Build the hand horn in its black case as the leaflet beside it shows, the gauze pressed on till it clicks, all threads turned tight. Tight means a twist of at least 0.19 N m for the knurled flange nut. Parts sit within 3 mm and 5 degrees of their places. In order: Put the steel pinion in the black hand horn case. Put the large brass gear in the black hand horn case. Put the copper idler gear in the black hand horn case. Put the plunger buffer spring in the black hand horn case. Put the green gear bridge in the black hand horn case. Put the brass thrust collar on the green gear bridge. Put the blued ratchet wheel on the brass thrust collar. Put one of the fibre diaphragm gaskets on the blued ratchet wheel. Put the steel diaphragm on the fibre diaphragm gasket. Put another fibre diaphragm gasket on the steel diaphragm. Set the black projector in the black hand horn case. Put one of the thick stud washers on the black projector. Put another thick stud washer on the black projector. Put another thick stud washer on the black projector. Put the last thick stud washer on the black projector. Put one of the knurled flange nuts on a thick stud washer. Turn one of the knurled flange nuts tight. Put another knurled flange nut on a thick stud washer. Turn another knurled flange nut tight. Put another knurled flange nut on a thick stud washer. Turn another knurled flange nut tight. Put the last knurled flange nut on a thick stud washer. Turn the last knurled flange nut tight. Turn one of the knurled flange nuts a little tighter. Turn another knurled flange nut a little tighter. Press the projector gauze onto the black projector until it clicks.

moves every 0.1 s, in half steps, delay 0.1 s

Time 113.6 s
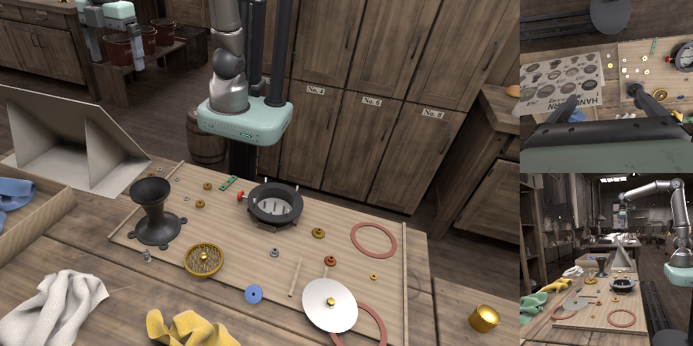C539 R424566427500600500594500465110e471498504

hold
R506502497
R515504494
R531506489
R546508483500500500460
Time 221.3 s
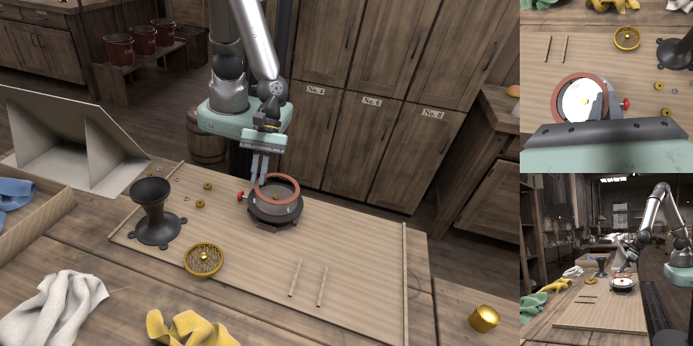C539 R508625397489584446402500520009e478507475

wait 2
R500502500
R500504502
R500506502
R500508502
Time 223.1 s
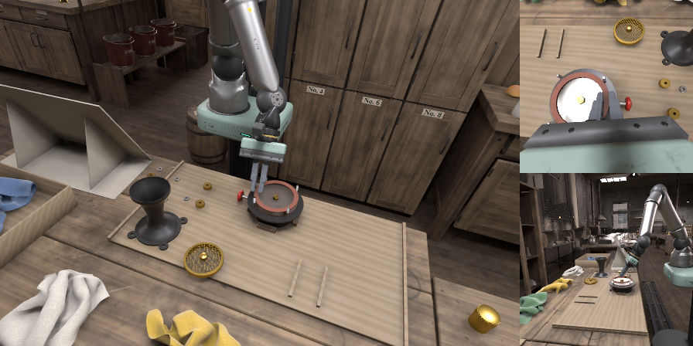C539 R508633397489584446402500520009e479510468

R500512500
R500510500
R500508500
hold
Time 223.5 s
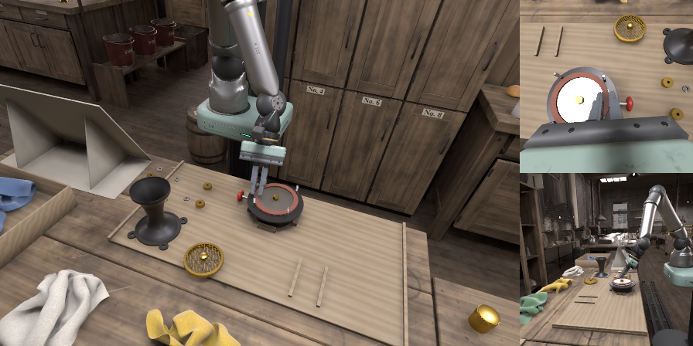C539 R508635397489584446402500520009e479511467

R498502500
R498502500502500500500
hold
hold
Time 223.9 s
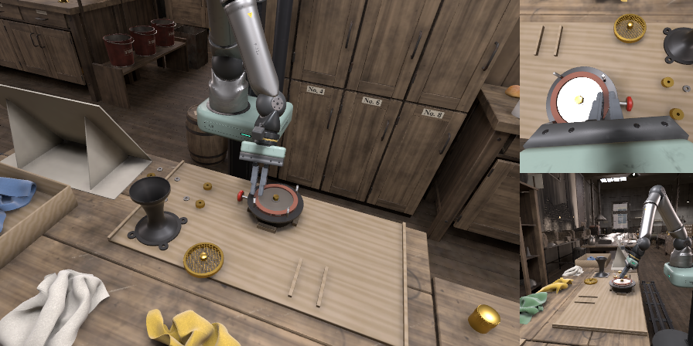C539 R508635397489584447402500520009e479511467

R500502500500500500510
R500502500500500500508
hold
hold
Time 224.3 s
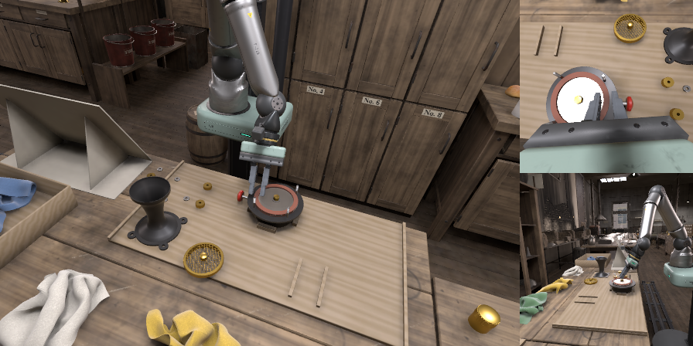C539 R508635397489584446402500520017e479511467

R498496500
R498486500
R489470496503506495500
R472454490506516489500
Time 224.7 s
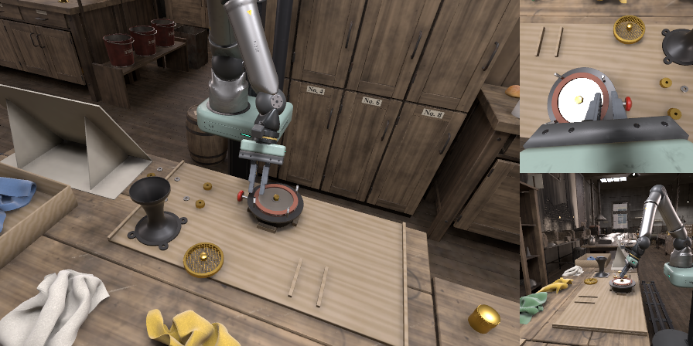C539 R507633398489584447402501521017e479511468

R447452482511530482500
R421456473516544473500
R404462468520554469540e423504512
R396464465522562468540
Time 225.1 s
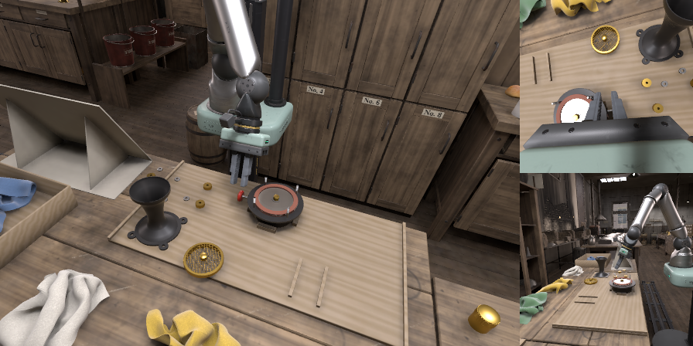C539 R493623393491590458413513547017e472507475

R392466466524564470540
R394466465526566474540
R394468465527568478540
R394470465526568482523
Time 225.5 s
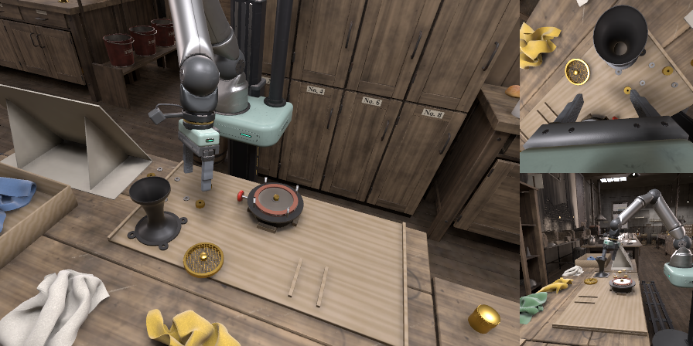C539 R467614384496598483456514589097e452513472

R402476470524562486500
R421490475521550491500
R447504482514534496500
R472514490508518501500
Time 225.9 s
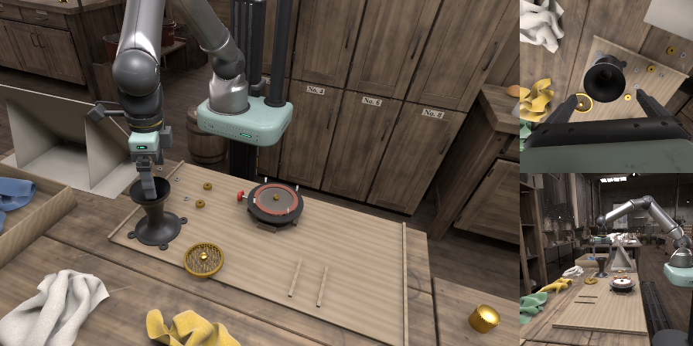C539 R450611379500600498492502600110e446519466

R490514498
hold
hold
hold
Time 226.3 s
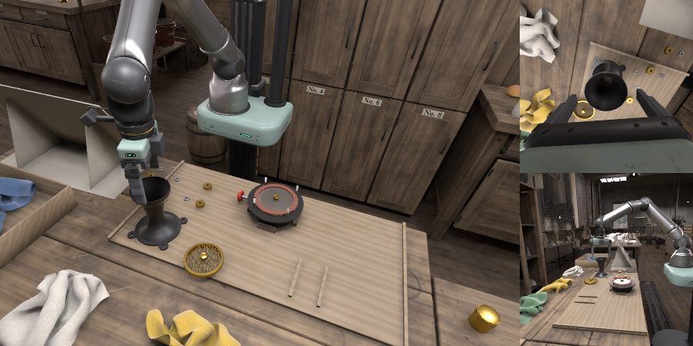C539 R448613378500600500496500600110e445522463

hold
hold
R500508498
R500518498
R500530498
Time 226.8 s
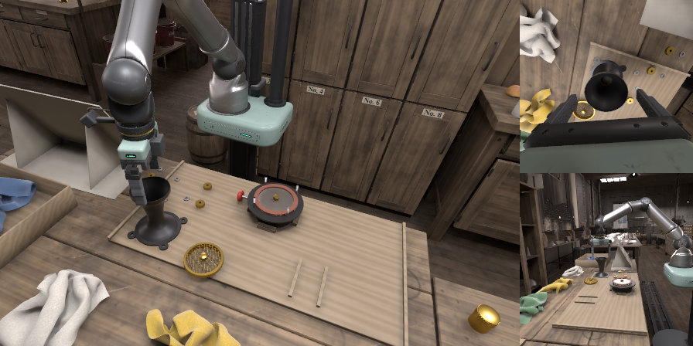C539 R448614378500600500496500600110e445522463

R502538500
R502532500
R500522500
hold
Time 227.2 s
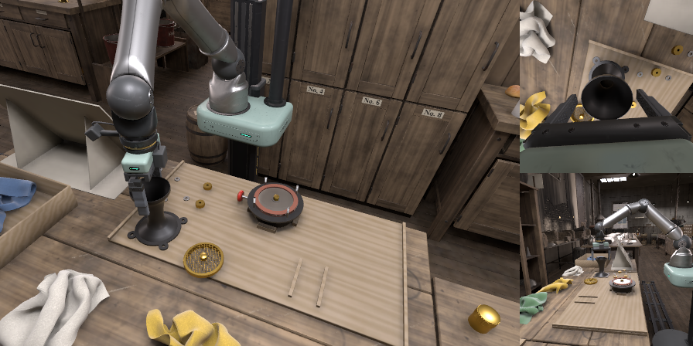C539 R448621378500600500496500600110e444525460

hold
R500500500500498500460
R500500500500498500460
R500500500500500500460
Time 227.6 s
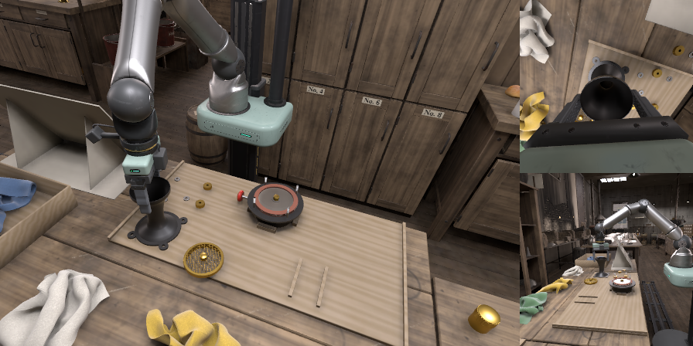C539 R448622378500600500495500600088e444525460

R500500498500502500490
R500500498500500500490
R498500500500500500490
hold
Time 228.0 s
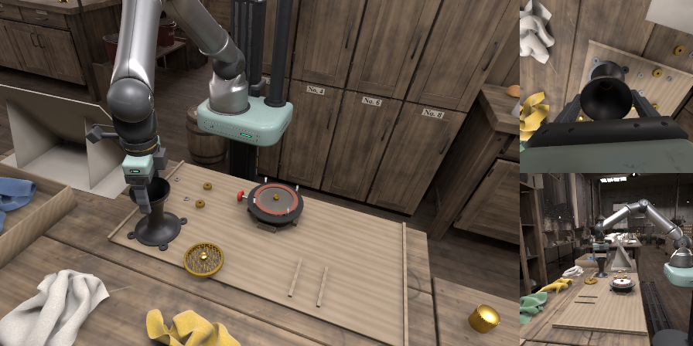C539 R448622378500600500496500600088e444525460

R500500500
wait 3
R500482500
R500458500
R504428501
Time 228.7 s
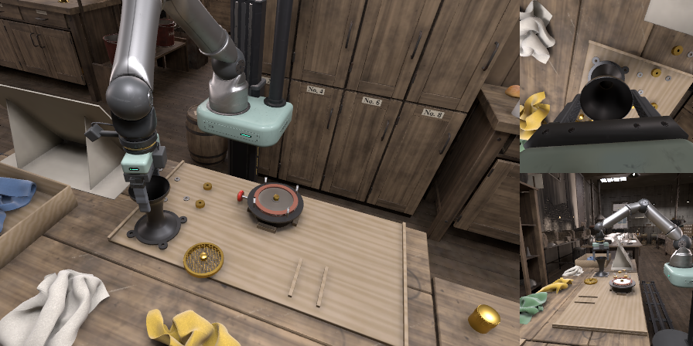C539 R448619378500600500496500600088e444525460

R515408504
R540416510
R569440516
R594466522
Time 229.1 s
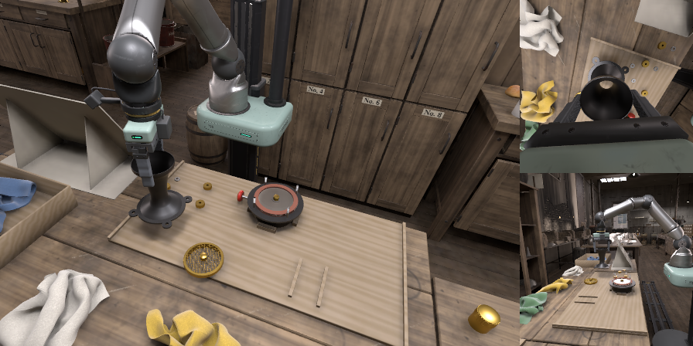C539 R456601380500600500496500600088e451517467

R613484527
R622490530
R620490531
R620490531e535488507
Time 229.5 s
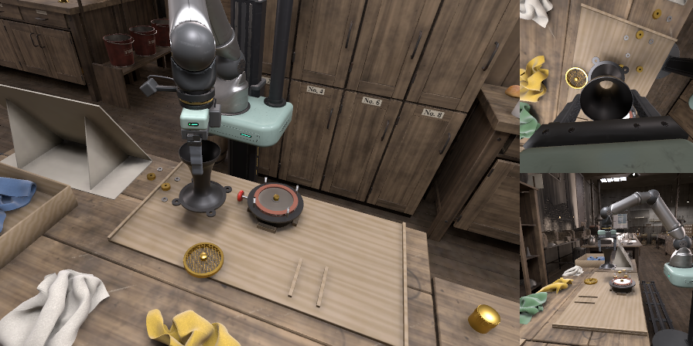C539 R479599385499600500496500600088e459513469

R622490530e535490503
R620492529
R618494529
R599502526
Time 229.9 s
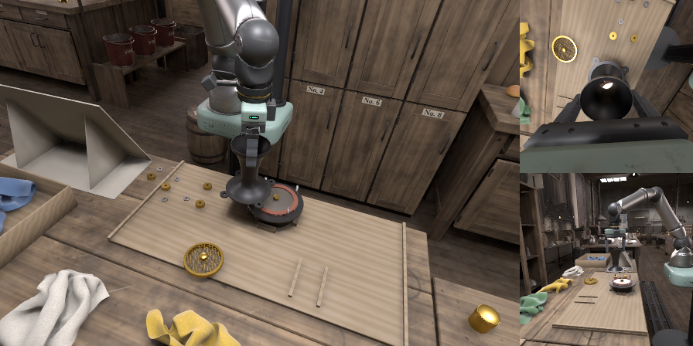C539 R509597393499600500496500600088e470510469

R576510519
R546516511
R521516505
R504510501
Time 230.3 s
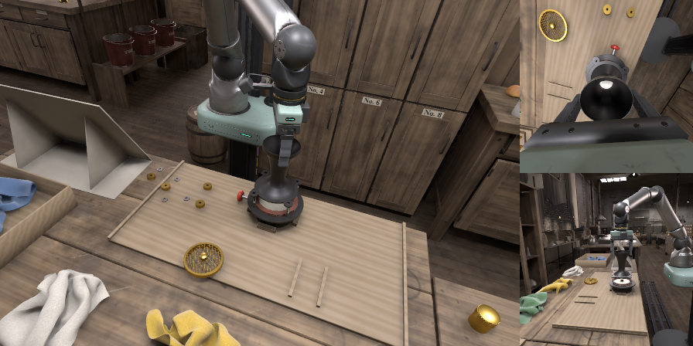C539 R520600396499600500496500600088e474511467

hold
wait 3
R500500500
R500504500498500502500
R500506502498502502500
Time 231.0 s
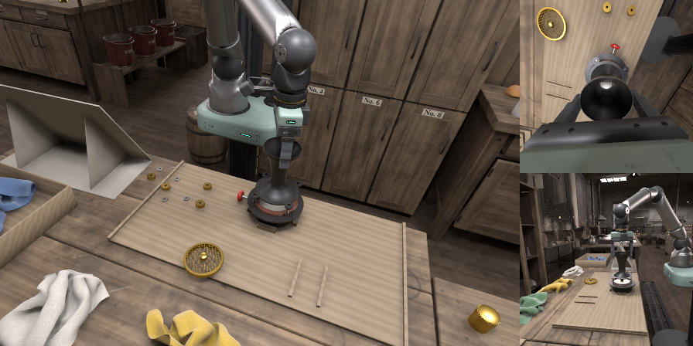C539 R521601396499600500496500600088e474512467

R500506502
R498506500
R498508498
R500508498
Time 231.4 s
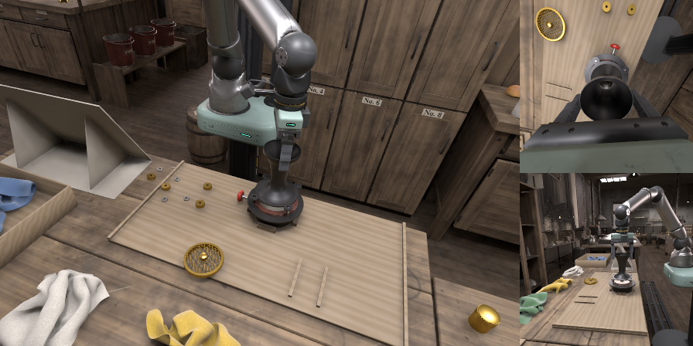C539 R521603396499600500497500600088e474512466

R500506500
R500506500
R500506500
R500506500
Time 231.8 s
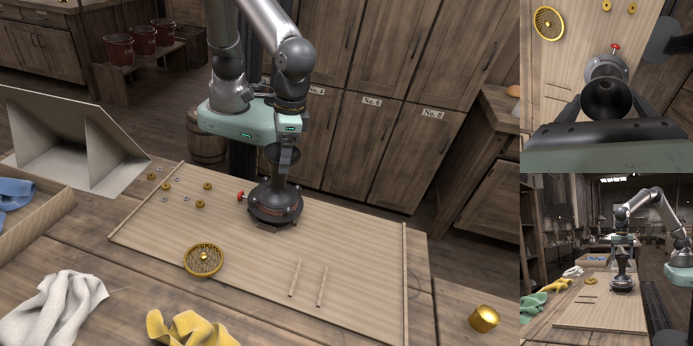C539 R521605396499600500497500600088e474512465

R498506500498504500500
R500504500498502500500
R500504500500496500500
R500506500
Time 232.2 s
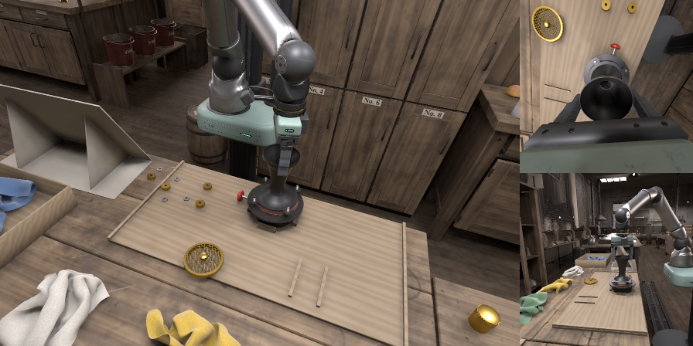C539 R521606396499600500497500600088e474513465

R500508500
R498510500498502500500
R498514500
R498514500
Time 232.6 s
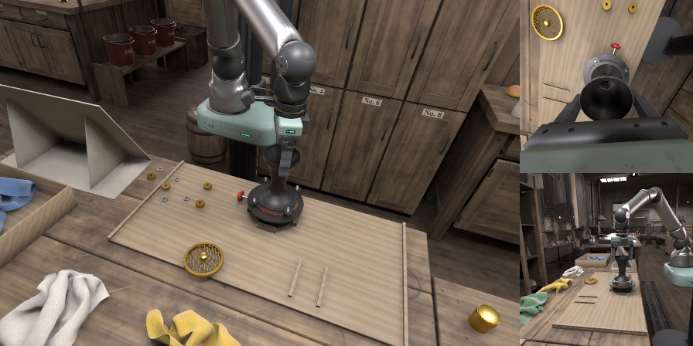C539 R521607396498600500497500600088e475513464

R498498500500500500500
hold
R498498502498500500500
hold
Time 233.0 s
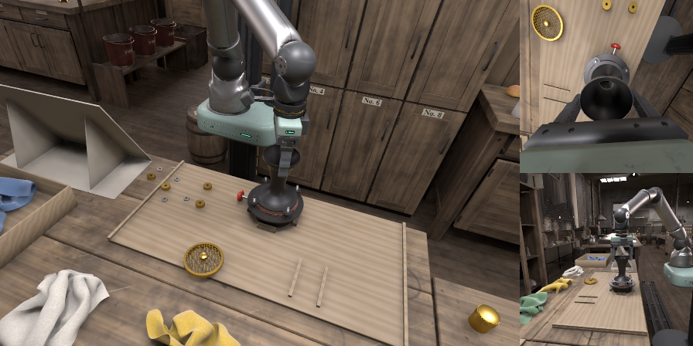C539 R521607396499600500497500600088e475513465

R500496500
hold
R500498500
R500500500
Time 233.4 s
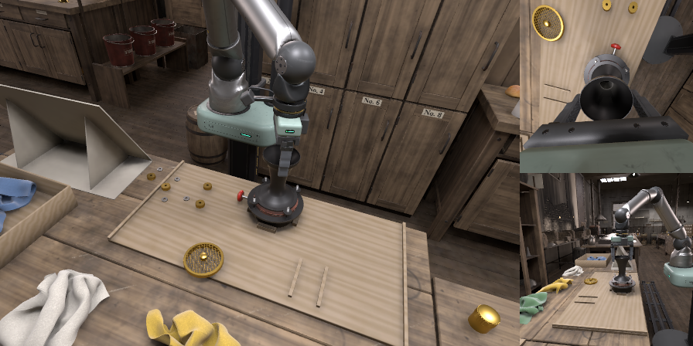C539 R521607396498600500497500600088e475513465

R500502500
R500502500500498500500
R500500502500494500500
R500498502500496500500
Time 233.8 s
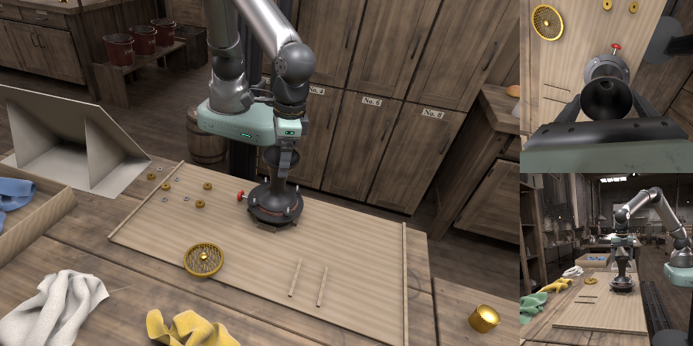C539 R521607396499600500495500600088e474513465

R500496500500502500500
hold
R500498500
hold
hold
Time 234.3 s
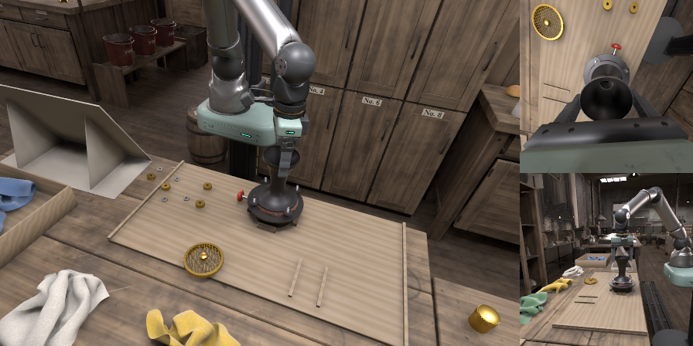C539 R521607396499600500496500600088e475513465

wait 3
R502498500
hold
R502498502
hold
hold
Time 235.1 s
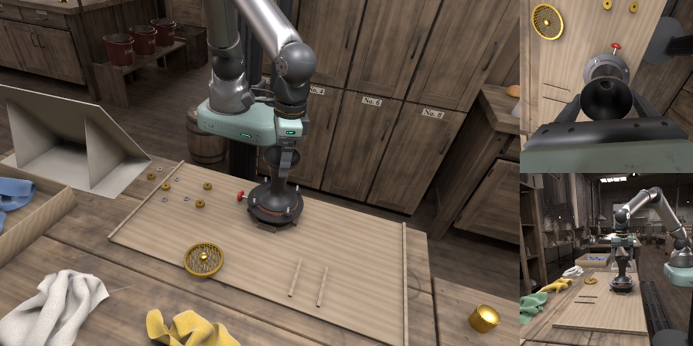C539 R521607396498600499496501600088e475513465

R500498498500498498500
R497498496500496498500
R497498496500500500500
R498498498500506500500
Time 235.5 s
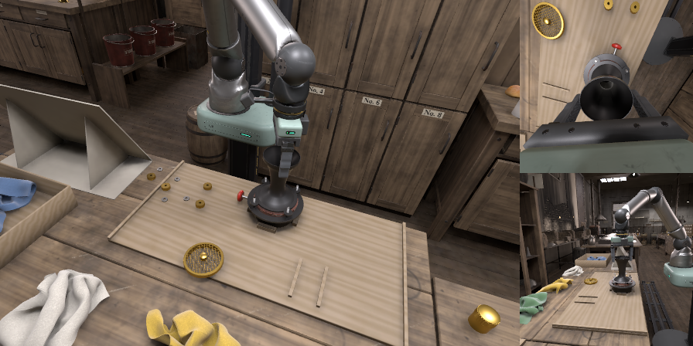C539 R521607395499600500495500600088e474513464

R498498498498506500500
hold
hold
R498498498
R500500500498498500500
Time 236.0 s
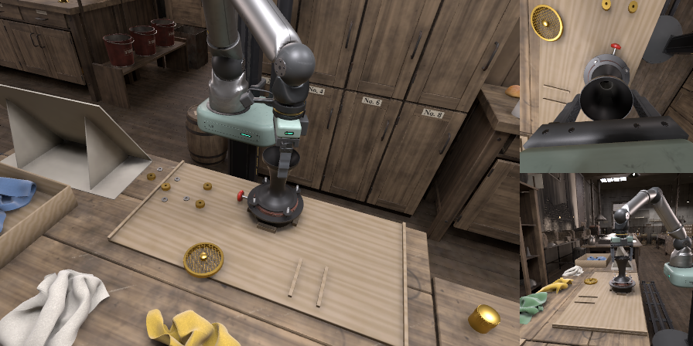C539 R520607395499600500497500600088e474513464

R500502500
R500504502498498500500
hold
hold
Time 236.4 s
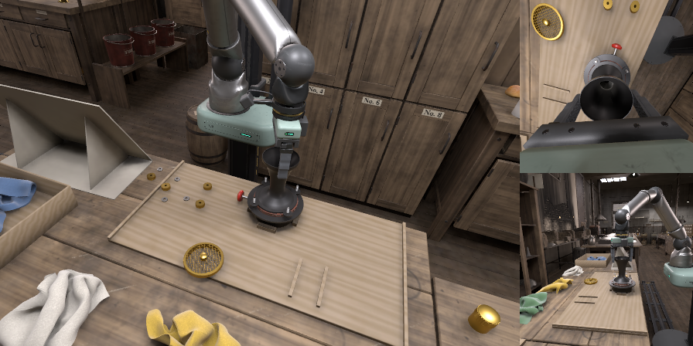C539 R520608396499600499496501600088e474513465

hold
R500502500502500500522
hold
R500500500500500500500
hold
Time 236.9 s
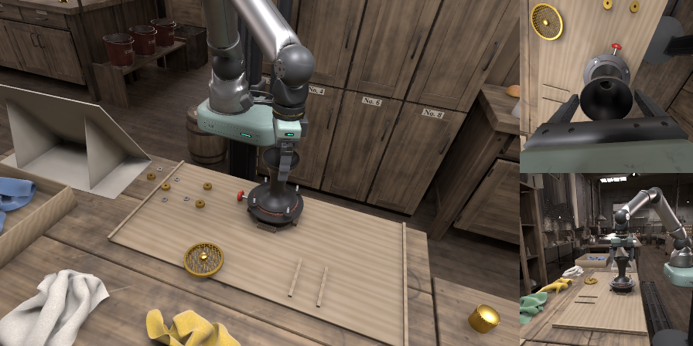C539 R520608396499600500496500600110e474513464

R500494500
R500486500
R500466502
R500442500
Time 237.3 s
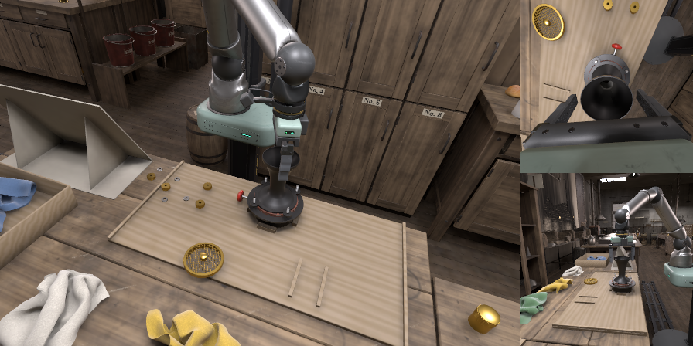C539 R520606396499600499496500600110e475512466

R492430501
R482434503498496502500
R462464506497492509500
R439510509496488513500
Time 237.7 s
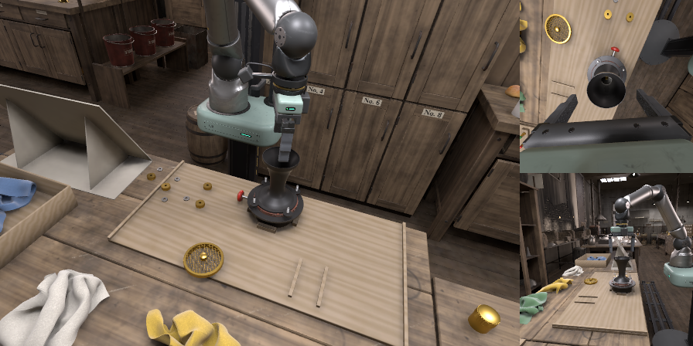C539 R519593396498600499495501600110e474509471

R419546510494484515460
R409566512494482517460
R405574512494480517460
R405576512494480517460
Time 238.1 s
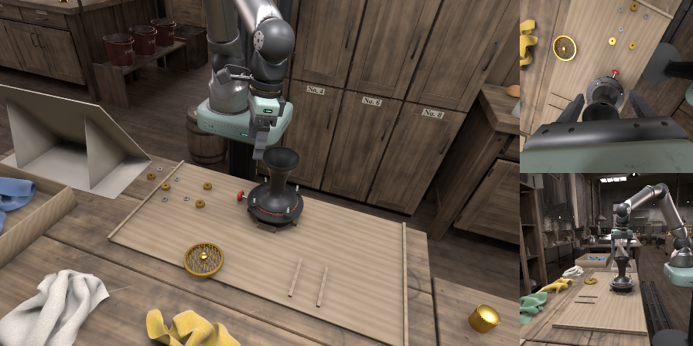C539 R499603399486599493481504598058e471506476

R403576515495480519470
R405576514495482519500
R405576514495482519500
R405574514497482521500
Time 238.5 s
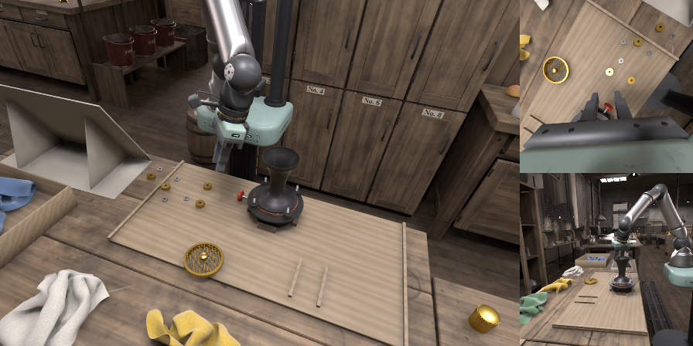C539 R478620402474596486466504594028e468507475

R415574513497484519500
R430570508498486514500
R453558507500490510500e487522466
R474542504499496506500
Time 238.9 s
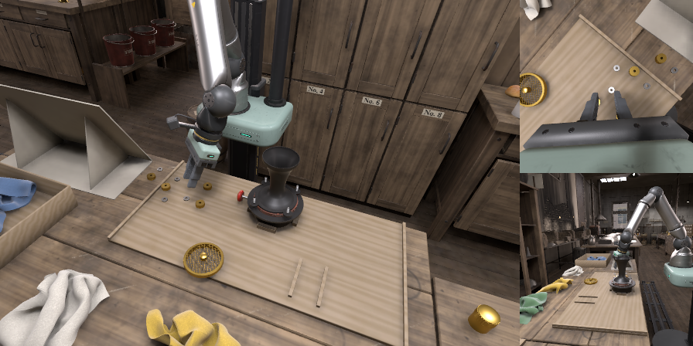C539 R462634404465592482455501589028e466511470

R490524501
R498508500498500502500
hold
hold
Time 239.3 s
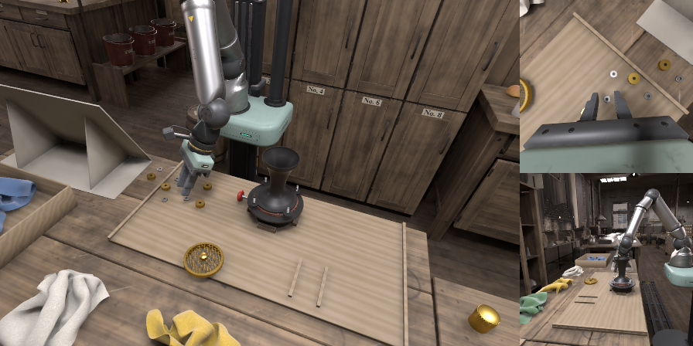C539 R458641405463591481454500589028e465513466

hold
hold
R500506498
R500516498
R502526500
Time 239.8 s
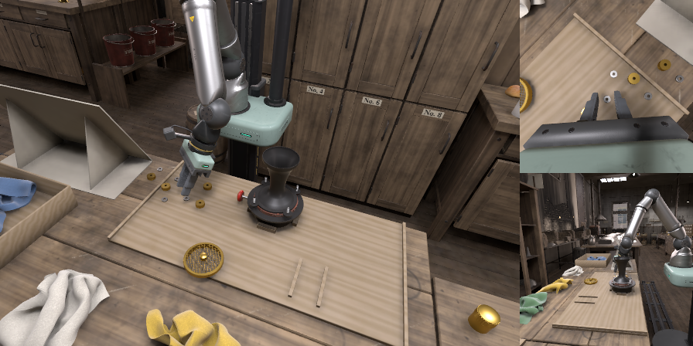C539 R458641404462591480454500589028e465513465

R502530500
R500526500
R500518500
R500508500
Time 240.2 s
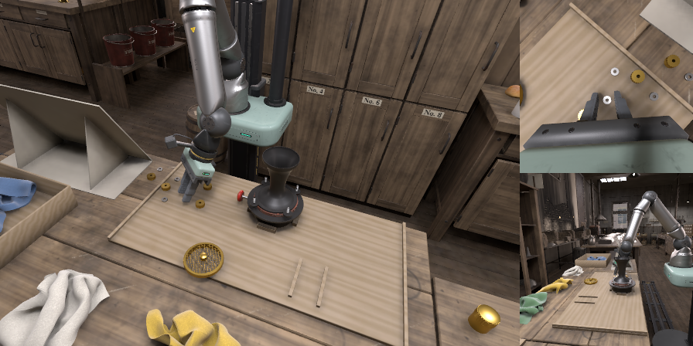C539 R458647404462591480454500589028e465517460

hold
hold
R500500500500500500472
hold
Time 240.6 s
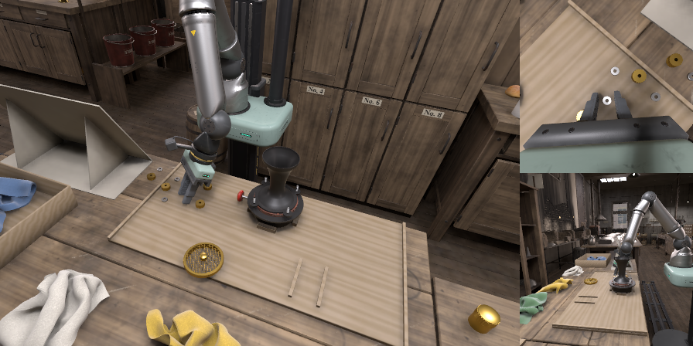C539 R458648404462591480454500589027e465517460

hold
hold
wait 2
R500484500
R500462500
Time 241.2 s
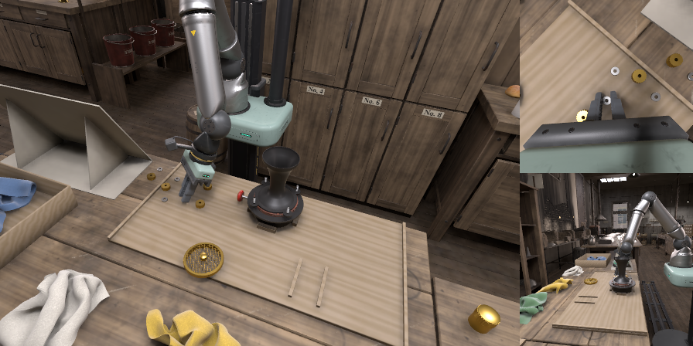C539 R458648404462591480454500589014e465517460

R500434500
R502412502
R511406508
R527416516
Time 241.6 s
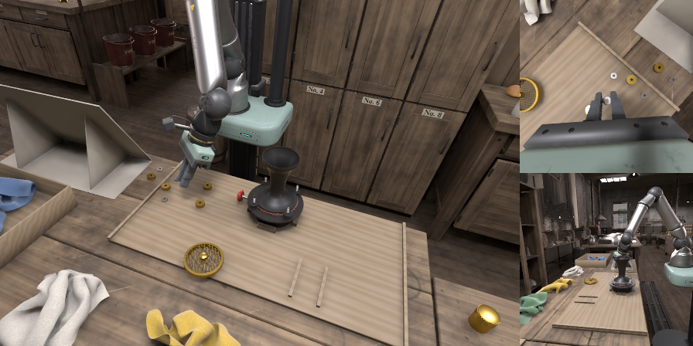C539 R459629405462590480454500589014e467508475

R551442531
R574466546
R589484553502502500500
R596494558
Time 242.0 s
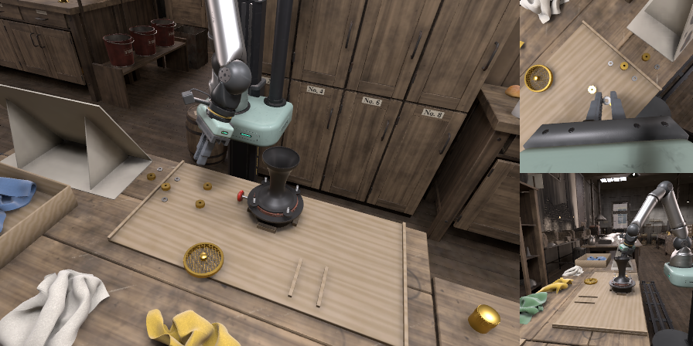C539 R472620413462590480454500589014e472503484

R600498558
R601498554500502500500
R599498530
R598498504
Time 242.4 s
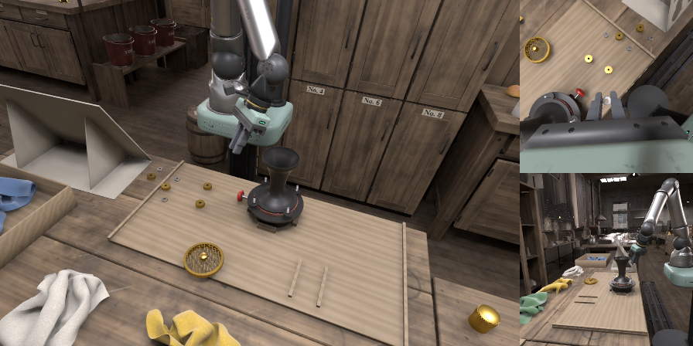C539 R497619425462590481455500589014e481501487

R599500473502502500500
R598498451
R598498437e524544418
R595498435
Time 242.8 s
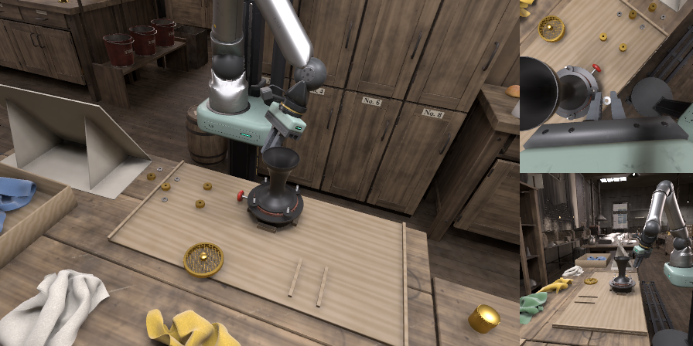C539 R516618417461591482456499590014e485506476

R584504439498502498500
R571512447
R542526459
R514538472
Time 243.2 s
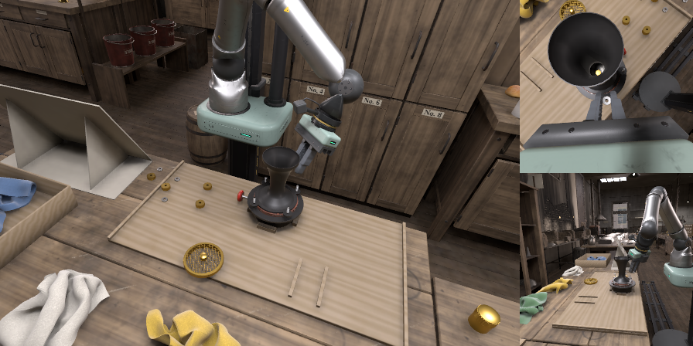C539 R533620405462591482457500590014e492517460

R496534484500500500500
R493524493
R493512497
hold
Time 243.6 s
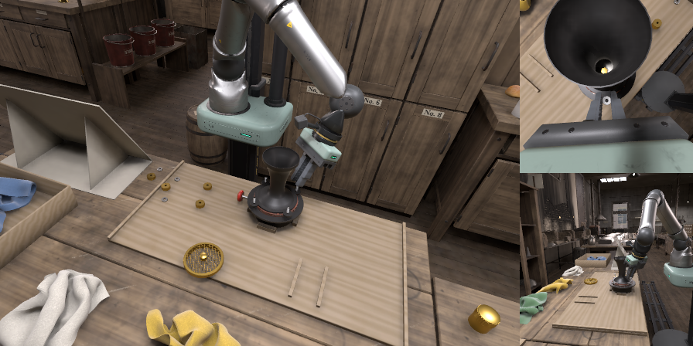C539 R533627402462591482457500590014e495522455

hold
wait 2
R500502500
R500506500
R502510500
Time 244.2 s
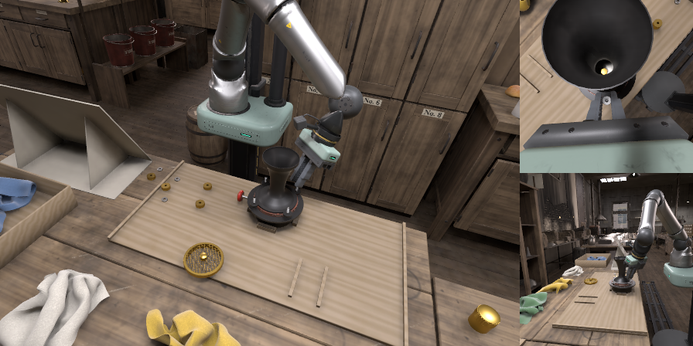C539 R533627401462591482457500590014e494522455

R502510500
R500510500
R500510500
R500508500
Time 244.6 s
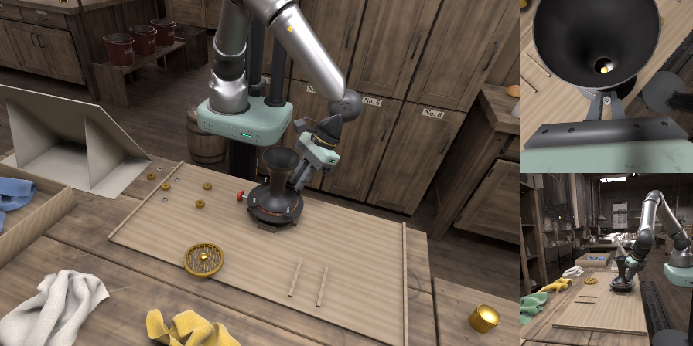C539 R533630401462591482457500590014e495523453

R500508500
R500510500
R500510500
R500508500
